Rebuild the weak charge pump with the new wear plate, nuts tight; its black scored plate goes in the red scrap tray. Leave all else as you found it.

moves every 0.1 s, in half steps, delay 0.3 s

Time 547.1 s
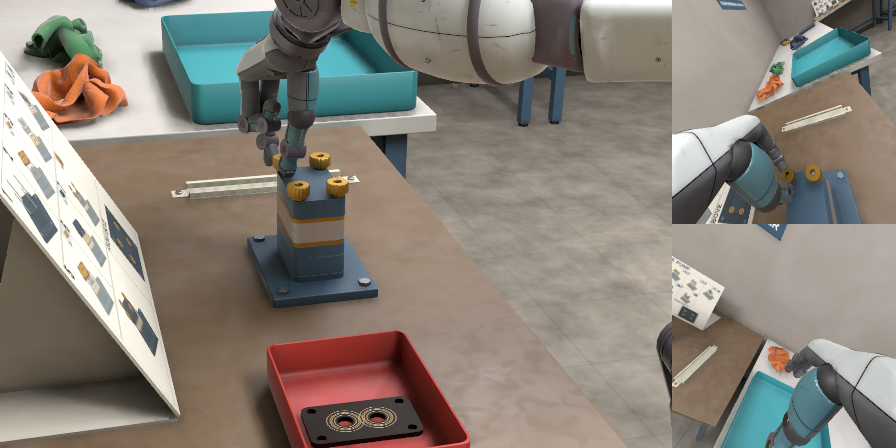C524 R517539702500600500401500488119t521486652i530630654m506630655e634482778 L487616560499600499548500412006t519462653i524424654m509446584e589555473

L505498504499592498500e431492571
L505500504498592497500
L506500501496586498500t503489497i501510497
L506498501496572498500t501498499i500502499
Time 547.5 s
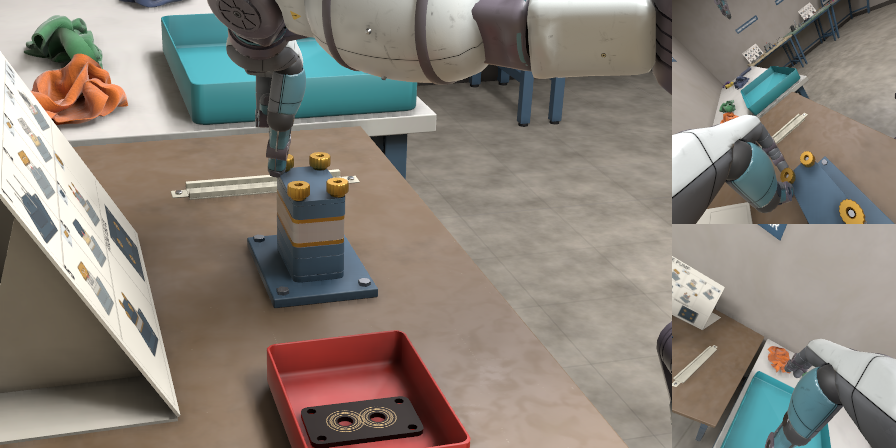C524 R517539702500600500401500488119t521486652i530630654m506630655e633482778 L487616560499600501488501401006t519462653i524424654m509445580e577555485

L504498499496552498500t500501500i500499500e460482546
L503498498496528498500
Lt500499500i500499500
Lt501500500i500499500
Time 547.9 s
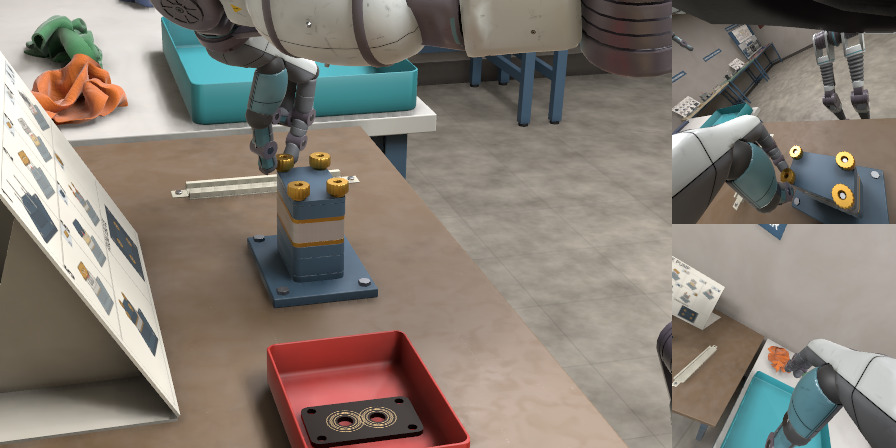C524 R517539702500600500401500488119t521486652i530630654m506630655e633482778 L488616561499600502437501422009t519464653i524424654m509445580e567553498

Lt501502500i499496500
Lt501503500i499496500
hold
L500500500500492500500t501501500m500501505
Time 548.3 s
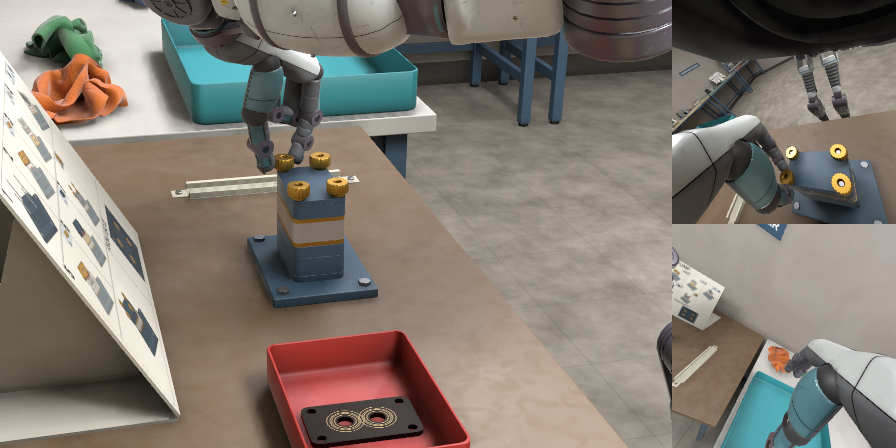C524 R517538702500600500401500488119t521486652i530630654m506630655e634482778 L488616561500600500431500428011t518465653i523422655m509445580e566552499

L500500500500470500500t502500500i500499500m500500507
L499502498500444500500m500500507
L498502497500418500500m500500503e558514427
L498500494501402502500m499500503
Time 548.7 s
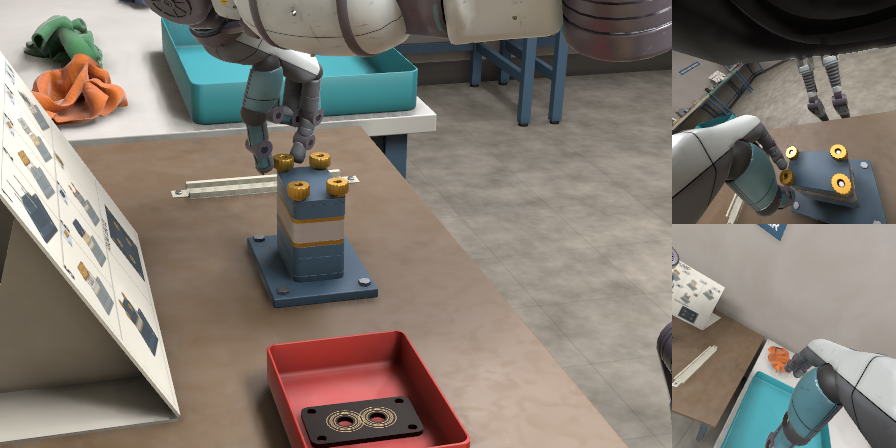C524 R517539702500600500401500488119t521486652i530630654m506630655e634482778 L488616561500600500432500426015t519467653i523418655m509446581e566552498

L498498494502398503500m499500503
L499498496502400503500e577502423
L499498498502408503500m500500503
L500498497502418503500m500500503
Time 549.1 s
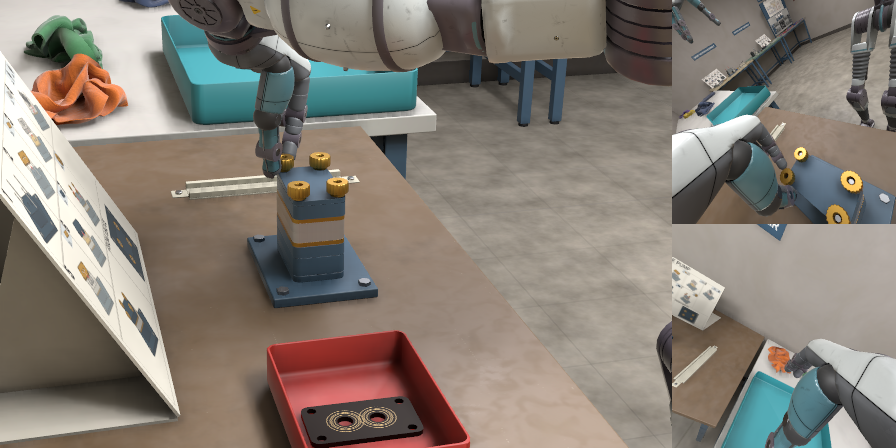C524 R517539702500600499401500487119t521486652i530630654m506630655e634482778 L487616560501600498487498401015t521467653i523417655m509446588e579555482

L502504499502422503500t501497500i500502500
L500500497502424503500t500495500i500504500e546530474
L502498499502424503500t500495500i500504500e548568496
L502502496501424504500t500501500i500505500e540582509
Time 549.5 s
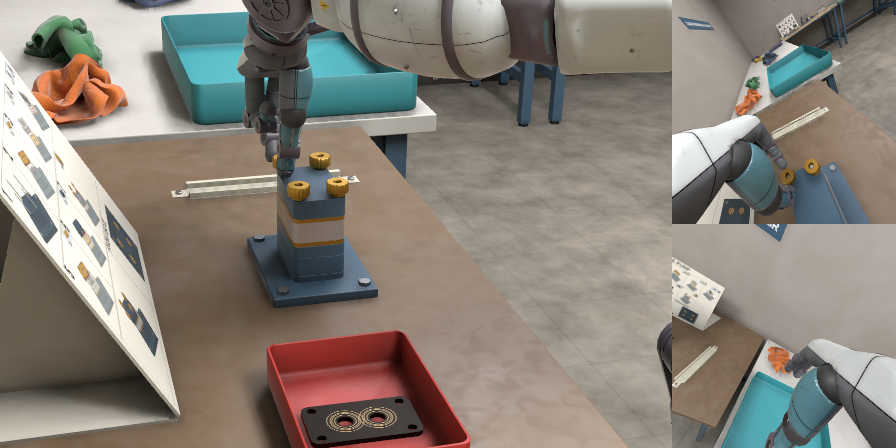C524 R517539702500600499401500488119t521486652i530630654m506630655e634482778 L487616560501600498548498412015t521467653i523417655m508446592e590554472

L500498497500428503500t501501500i501505500
L499500498500444503500t501501500i501505500
Lt501497499i501502499
L500502500498500501500t501490498i501507498m500500498
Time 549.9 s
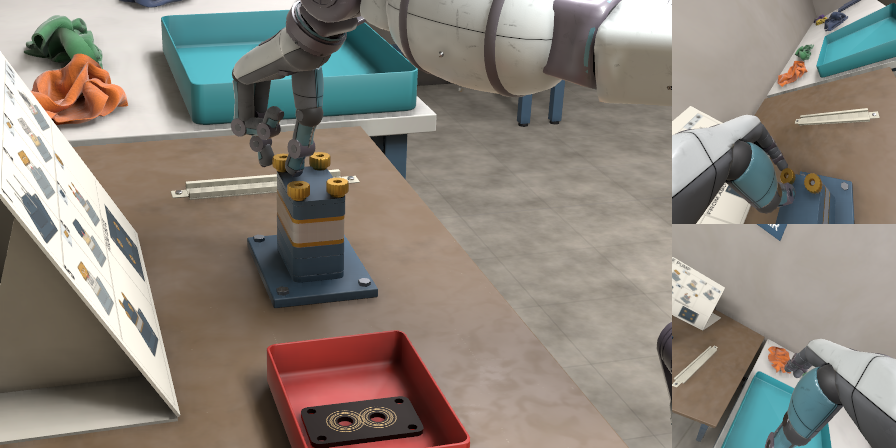C524 R517538701500600500401500488119t521486652i530630654m506630655e634482778 L487616559501600500583499444010t520464653i523421655m508446592e596564472

L501502502498524501500t502483496i502512496m500500496
L501500502498544501500t502482495i502514495
L500500503500562500500i502515495m500500496
L498500504502574499500m500500496
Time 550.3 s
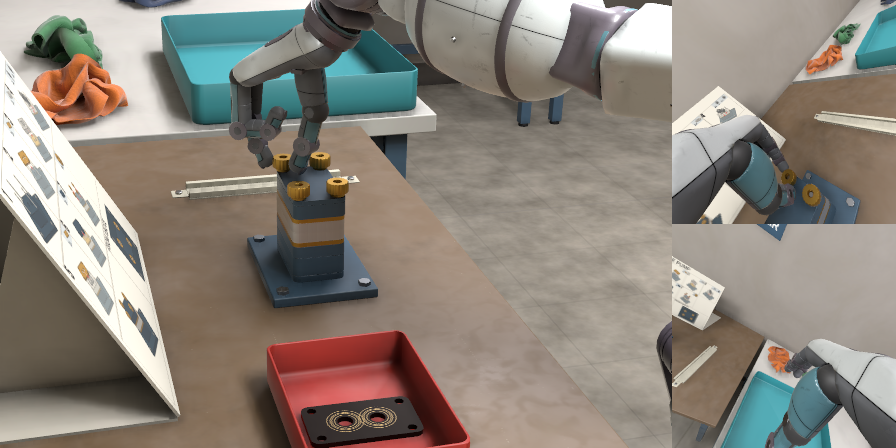C524 R517538702500600500401500488119t521486652i530630654m506630655e634482778 L487616559501600500593500462009t521464653i524424655m508446591e597567472

L500500503502578499500t502485496m500500496
L501500504500580500500m500500496
L501500504499582498500
L502500503500588497500m500500496
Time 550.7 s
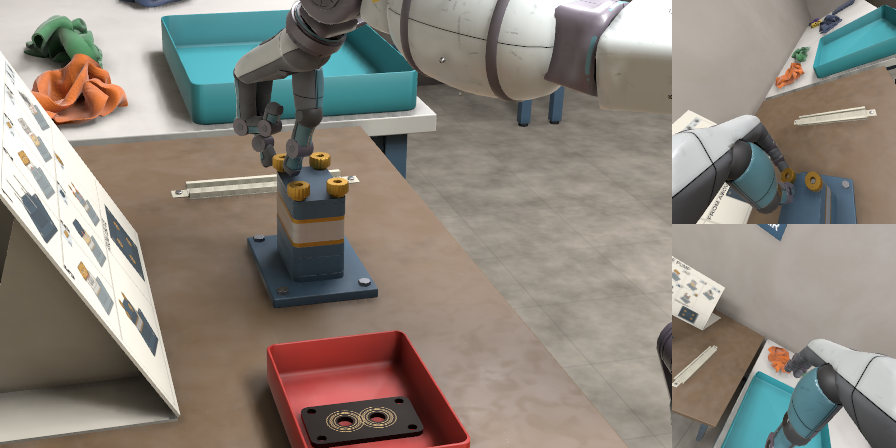C524 R517538702500600500401500488119t521486652i530630654m506630655e634482778 L487616559500600500567500426007t521462653i524424654m508446586e594563473

L502500503500592497500
L502500503499592498500m500499497
L504500502497592500500e428478571
L506500501496592498500t503487497i502514496e427462569
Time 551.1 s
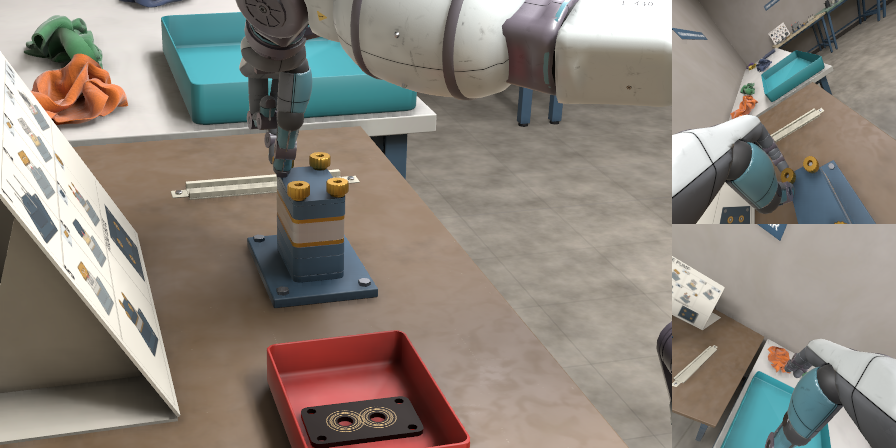C524 R517539702500600500401500488119t521486652i530630654m506630655e634482778 L487616560499600500513500401007t520462653i524424655m509445581e583563482

L506500501498580497500t501494499i501507499
L504500499498562497500t501500500i500500499m500501501e451472551
L503500498497538500500i500499500
L502498499497516500500t501500500
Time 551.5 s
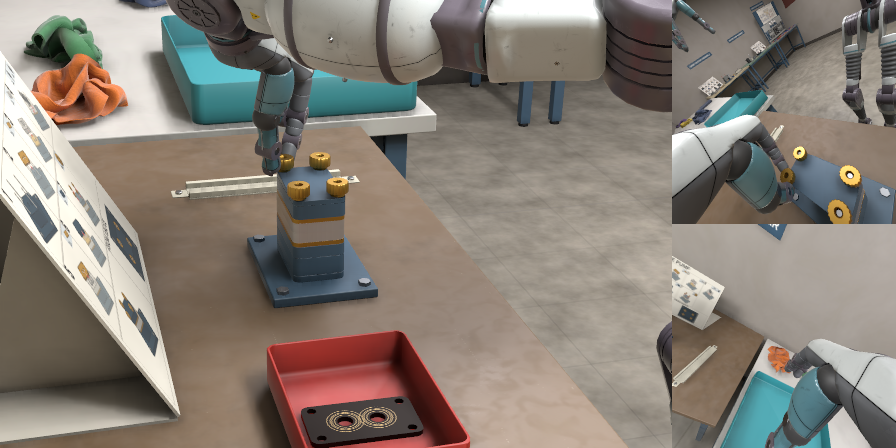C524 R517539702500600500401500488119t521486652i530630654m506630655e634482778 L488616561499600501450500414008t520462653i524424655m509445579e570558496

Li500499500
Lt501501500i500499500
Lt501503499i500497499
Li500498500
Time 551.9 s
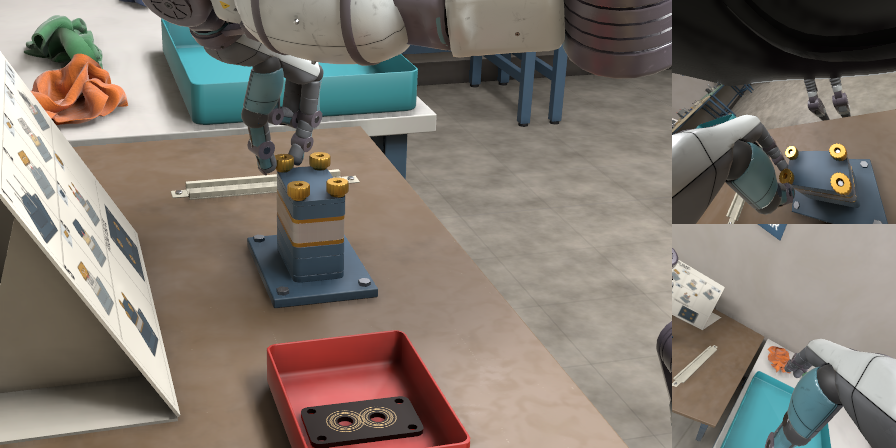C524 R517539702500600500401500488119t521486652i530630654m506630655e633482778 L488616561500600501431500428010t520465653i523422655m509446580e566555500

hold
L499500498500484500500t500500501i499498500m500500505
L497500500500462500500m500500507
L499502498500442500500t501500501m500503506
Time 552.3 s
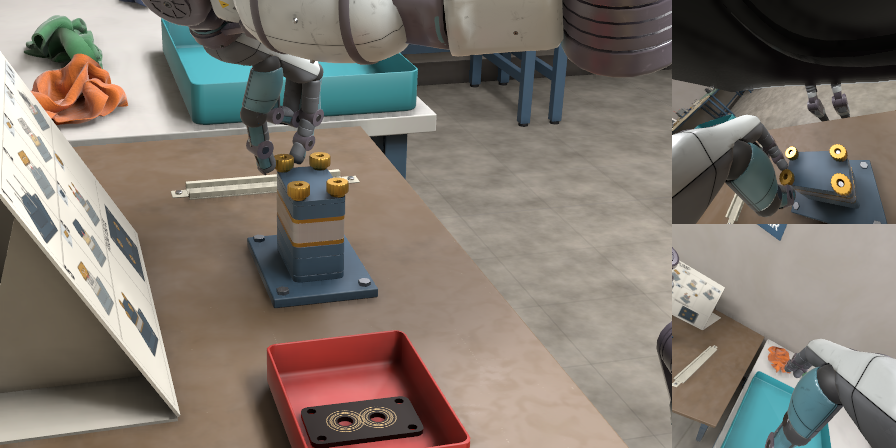C524 R517539702500600500401500488119t521486652i530630654m506630655e634482778 L488616561500600500431500427014t520467652i523419655m509446580e566555500

L499500498501432502500t501500500i500499500m500500506
L498500497501428502500m500499506e555514437
L499500498501426502500
L499498498501426502500
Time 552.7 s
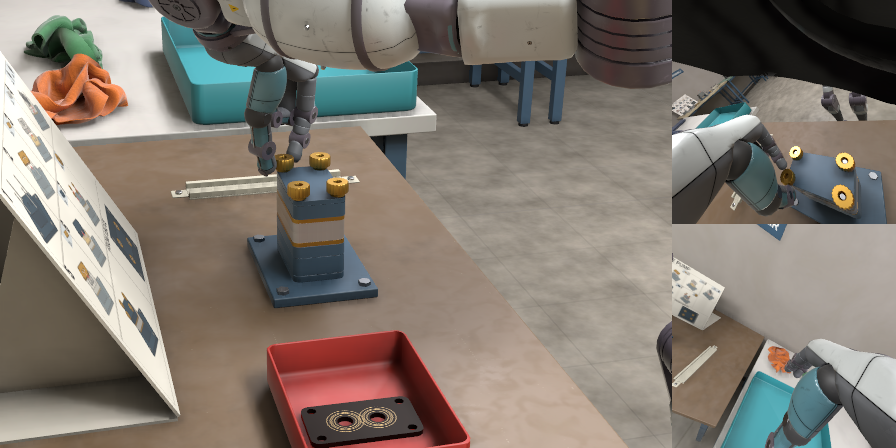C524 R517539702500600500401500488119t521486652i530630654m506630655e634482778 L488616561500600499455499411014t521467653i523417654m509447587e573559492

L500500497502426503500
L499498496502426503500e557500446
L500500497502426503500
L499498498502426503500
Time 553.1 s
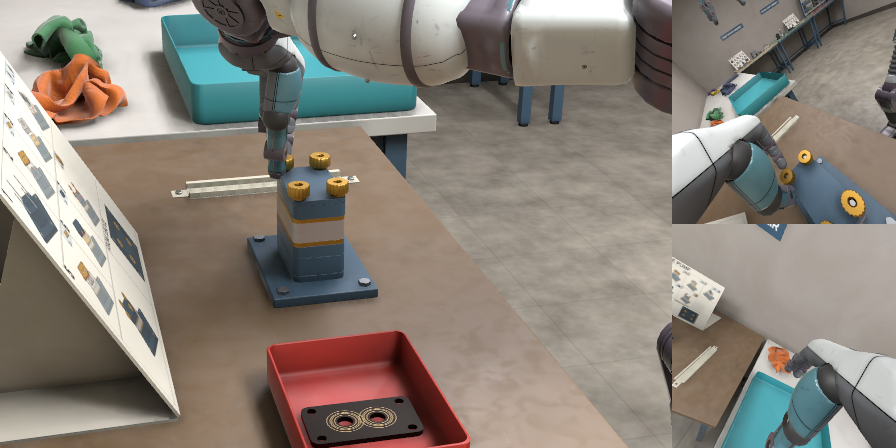C524 R517539702500600499401500488119t521486652i530630654m506630655e634482778 L487616560501600498506498400015t521467653i523417654m509446592e584560481

L502502499502426503500t500499500i500499500
L502500499502426503500t500496500i500503500
L502498499501426502500t500495500
L502500499501430502500t500495500i500504500
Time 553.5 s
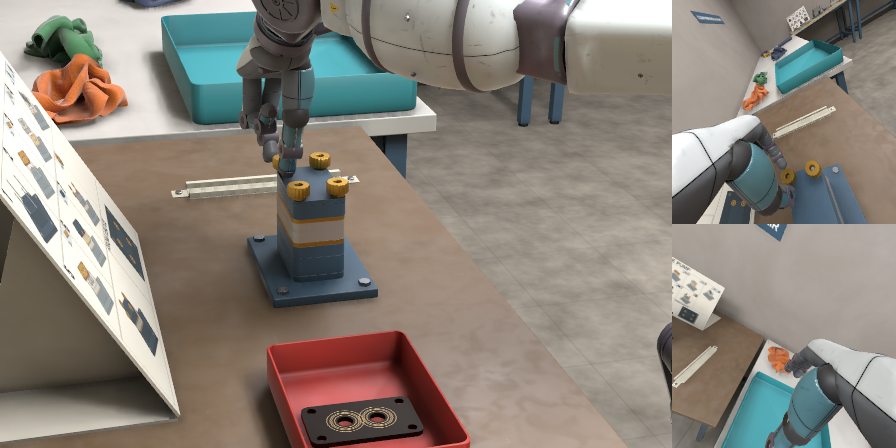C524 R517538702500600500401500488119t521486652i530630654m506630655e634482778 L487616560501600499555499417016t521467653i523417654m509446592e592560473

L502500499500438503500t500501500i500504500e508514501
L500500500500456503500t501501500
Li500504501
L500502503498508501500i500504501
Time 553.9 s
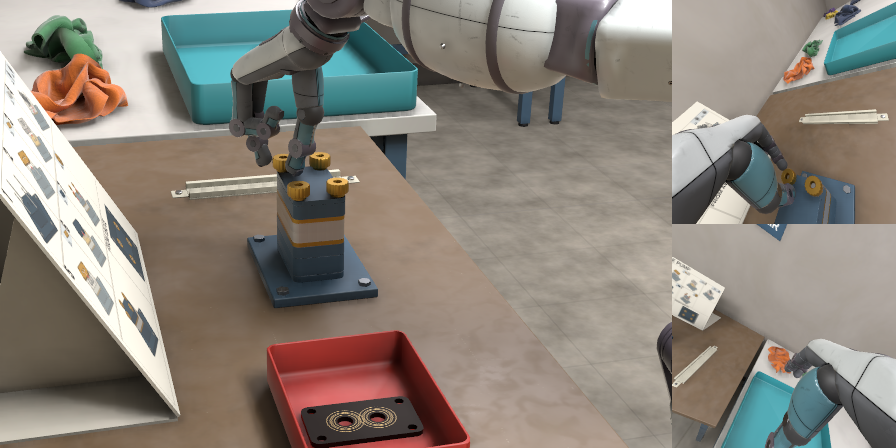C524 R517538702500600500401500488119t521486652i530630654m506630655e633482778 L487616559501600500589499454011t520464653i523420655m509446592e596562471

L500500503498532501500i501505500
L498500501500550500500i501508500e491466489
L498500501500564500500t501493499i501507498
L500500503502572499500t501487497i502513496m500500497
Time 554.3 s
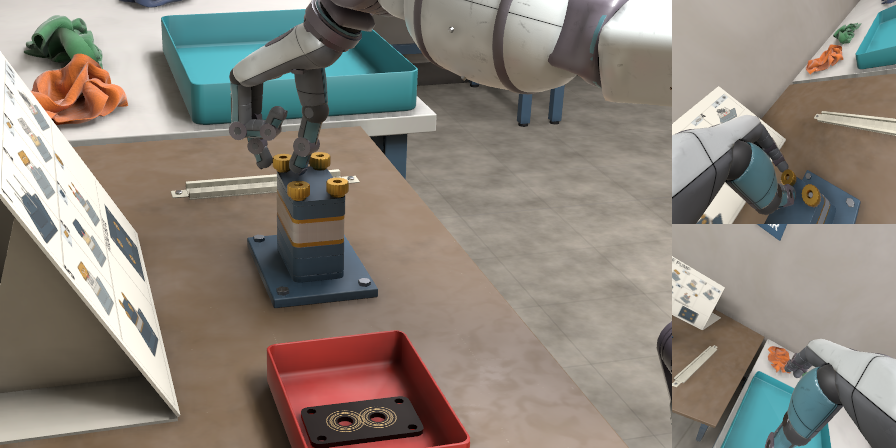C524 R517539702500600500401500488119t521486652i530630654m506630655e634482778 L487616559500600500593500464011t520466654i523424656m509446592e596563471

L502502503502574499500t501481495i503518493m500501496
L502500503500574497500i503519493m500500496
L502500503500578497500t502484496m500500496
L502498503500584497500t503485496m500500496
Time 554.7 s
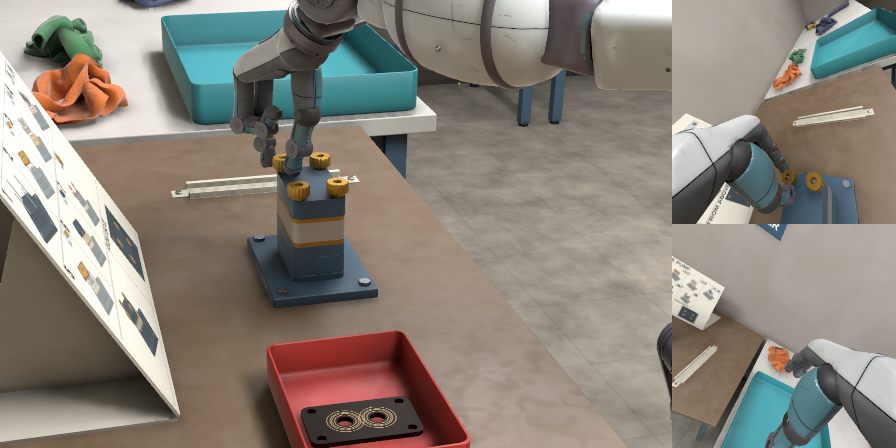C524 R517539702500600500401500488119t521486652i530630654m506630655e633482778 L487616560499600499565500424008t521464653i524425656m509446591e592557471

L504498502499588498500m500500496e442496555
L504500502499590498500m500500496
L504498502499592498500
L506498501499592498500t504486496i503518494m500500497e429482575
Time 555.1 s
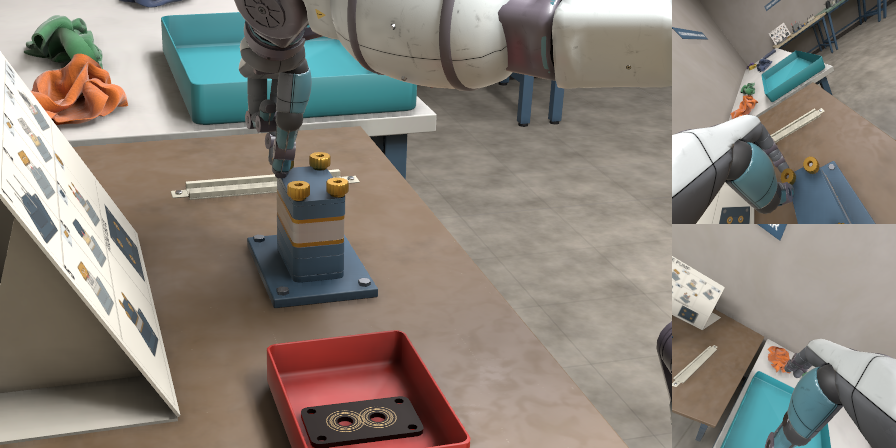C524 R517539702500600500401500488119t521486652i530630654m506630655e634482778 L487616560499600500514500401007t519463653i524425656m509446585e583558480

L504498499497582500500t502493499i501509498m500500499
L504498499496564498500t501500500i500499500m500500502
L503498498496540498500t500501500
L502500499496518498500
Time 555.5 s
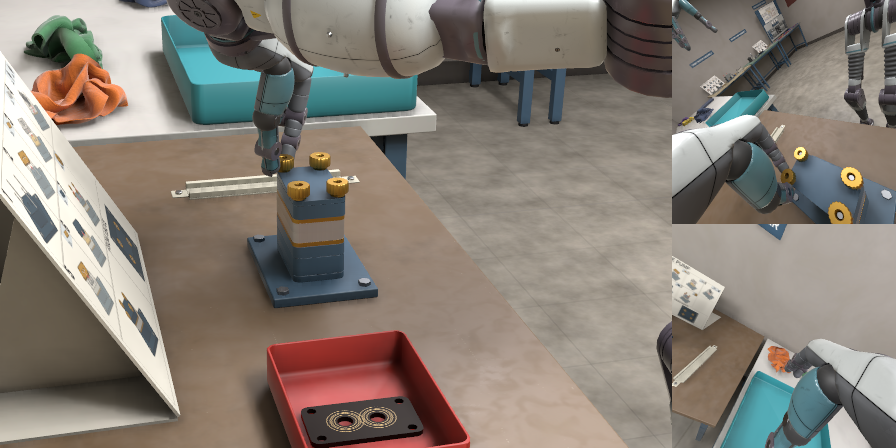C524 R517539702500600500401500488119t521486652i530630654m506630655e633482778 L488616561499600501458501409007t519463653i524425656m509446582e573556491

Lt500500499i500500499
L500500500t500501500i500500499
L500500500500500500500t500505500i499495500m500500501
Lt501506500i499492499m500501504
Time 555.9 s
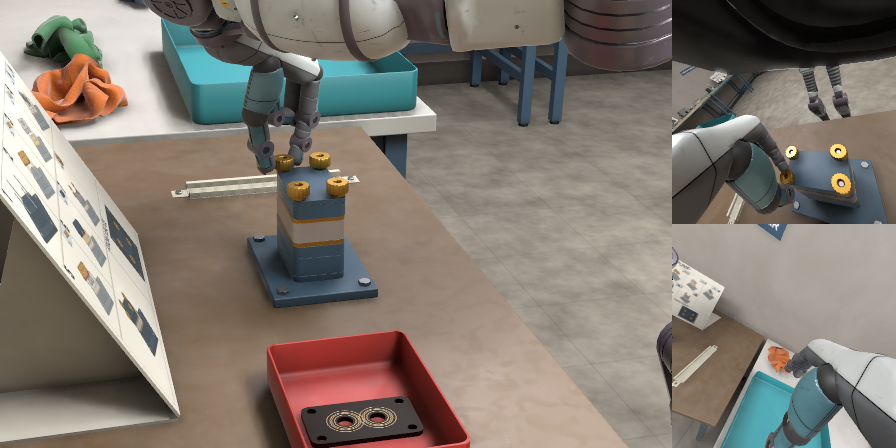C524 R517538702500600500401500488119t521486652i530630654m506630655e633482778 L488616561500600500431500428010t519465653i523423656m509446584e566554499

L500500500t502504500m500502505
Lt502500500i500498499m500501504
L500500500500484500500t501498500i500501500m500500503
L498500501500460500500t501497500m500499503e524506466
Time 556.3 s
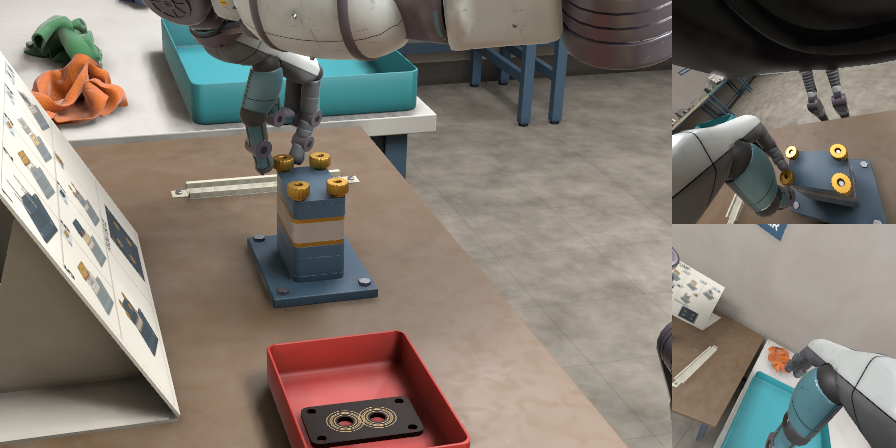C524 R517538702500600500401500488119t521486652i530630654m506630655e634482778 L488616561500600500431500428016t519469653i523418655m509446585e566554499

L498502497500432500500
L496498495501408502500m500499502
L499500496501398502500e578516414
L499498496502398503500
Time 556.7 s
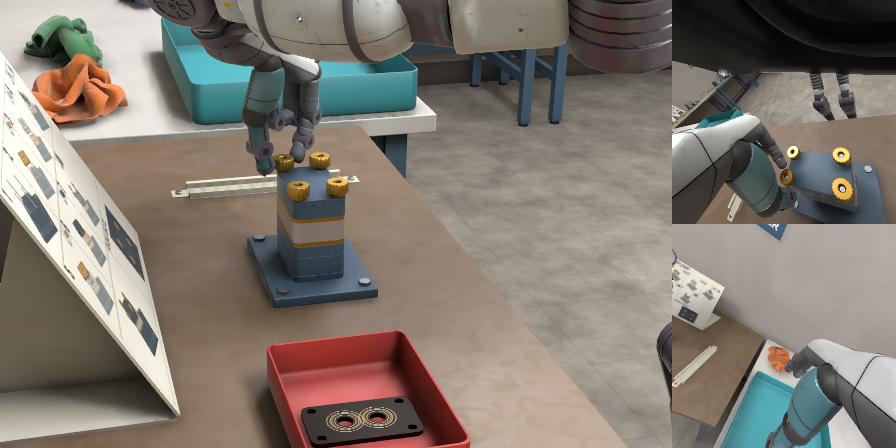C524 R517539702500600500401500488119t521486652i530630654m506630655e634482778 L488616561500600499445499416016t521468653i523416655m509447591e570555494

L499496498502404503500
L499498498505412504500e562496439
L499498498504420505500t500501500i500499500
L500498497502422503500t500497500i500503500e547512466
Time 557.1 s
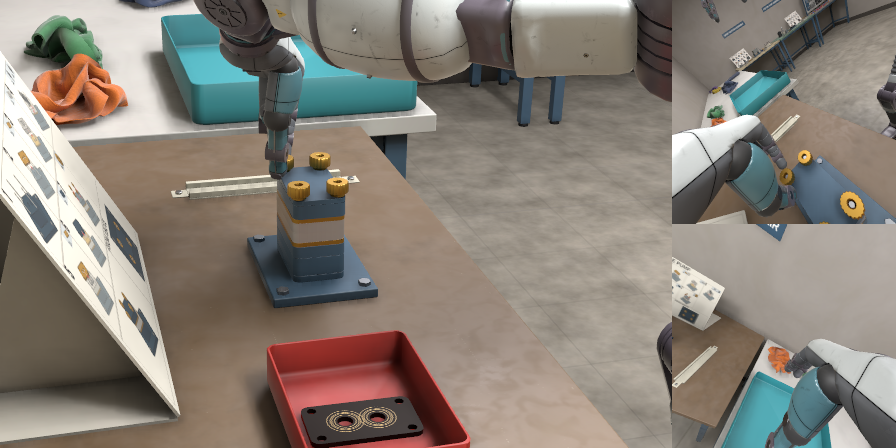C524 R517538701500600500401500488119t521486652i530630654m506630655e634482778 L487616560501600498512498401015t521467653i523416655m509446592e584557478

L502500499502422503500t500496500i500504500e547554489
L502500499502420503500e545584508
L500498497500424503500t500502500i500504500e532572515
L500500500500434503500i500504500
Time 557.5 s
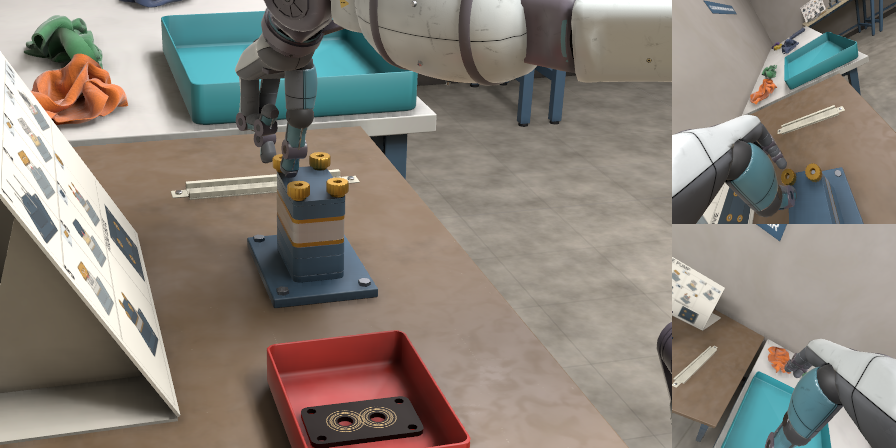C524 R517539702500600500401500488119t521486652i530630654m506630655e634482778 L487616560501600499564499423014t521466653i523417655m509446592e594560472

L498498501498458504500i500504500
Li500505500
L499500498498512501500
L500500500500536500500t500499500i500501500
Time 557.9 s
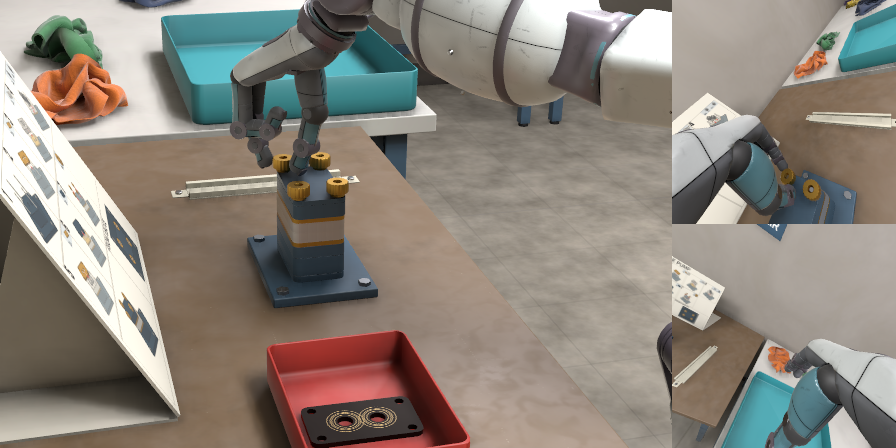C524 R517538702500600500401500488119t521486652i530630654m506630655e634482778 L487616559501600501593499463012t521467653i523422655m509446592e598571474

L500500500500556500500t501493499i501505498m500500499
L500500503500572500500t501487497i502511496m500500496
L500500503502580499500t502484496i503517494
L501498504502580499500t501486497m500500496
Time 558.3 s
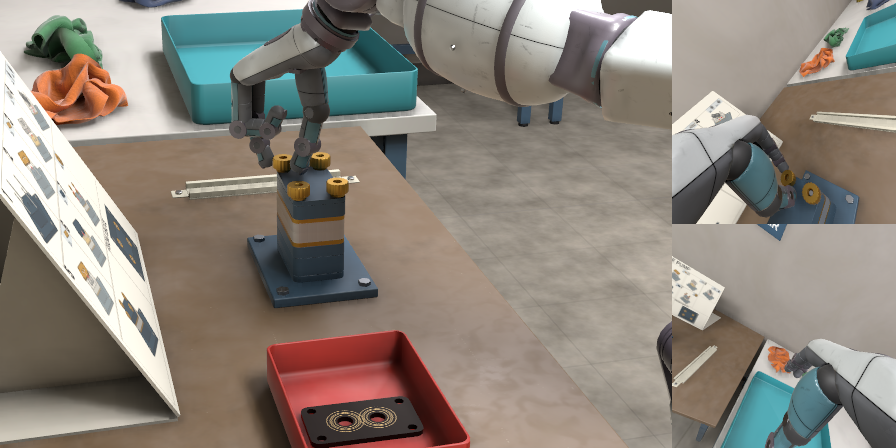C524 R517538702500600500401500488119t521486652i530630654m506630655e634482778 L487616560500600500590500456012t521468653i524425655m509446592e598570474

L501498504502582499500m500500496
L501498504500586497500m500500496
L502500503500590497500m500500496
L502500503499592498500
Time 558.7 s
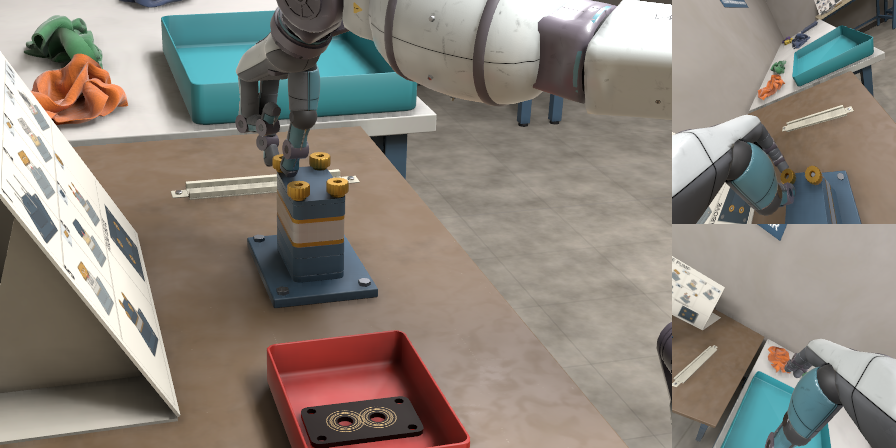C524 R517539702500600500401500488119t521486652i530630654m506630655e633482778 L487616560499600499549500413007t521463653i524425655m509446587e591565477

L502500503499592498500m500500496
L504498502499592498500e426466568
L503498500499586498500t502492498i501510497m500500499e431456564
L503498500496570498500t501498500i500501500m500500502
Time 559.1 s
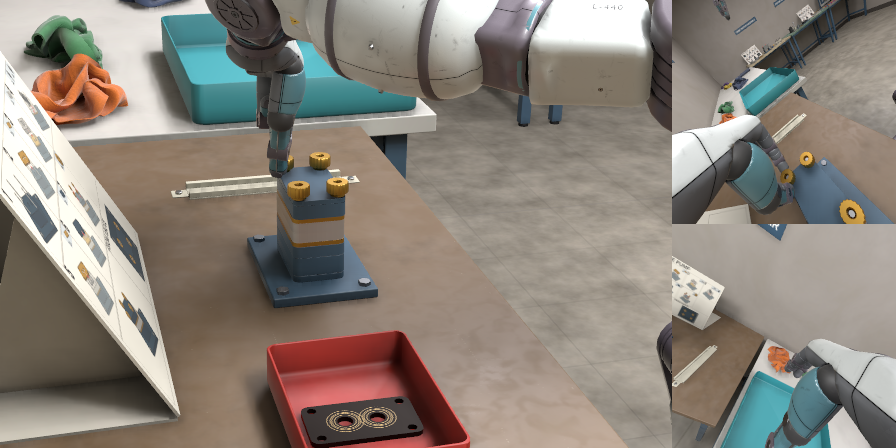C524 R517539702500600500401500488119t521486652i530630654m506630655e633482778 L487616561499600500495500400007t520463653i524425655m509446583e582565485

L502498499496550498500t500501500i500499500
L502500499497526500500
Lt500501500i500500499
Li500499500
